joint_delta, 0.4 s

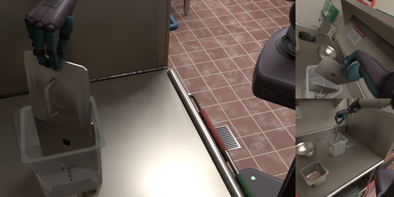R joints -40 40 -5 63 -121 -58 96, 487 509 349, -2 29 -96, -8 95 29, 2, tips 16 39 124, 24 56 125, 6 55 124, -10 43 56, -22 42 51. Torso joints 810. Camera 37 931 784, 36 -65 -68, -87 -48 0

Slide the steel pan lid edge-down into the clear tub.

R470578491478476513469498t501504499i499497498m500497499r500500501l500500502
